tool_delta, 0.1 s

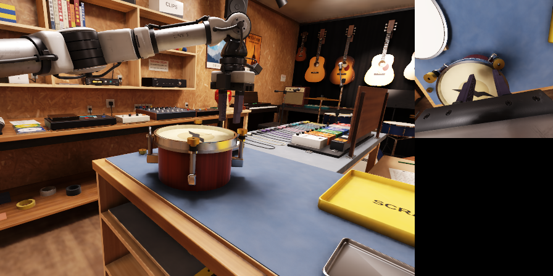R 64 88 602, 0 100 0, 72 0 -70, 39. Base. Camera 263, 1 24 97, 100 -5 0

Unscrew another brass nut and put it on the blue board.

R512533501500501513503 B500500500
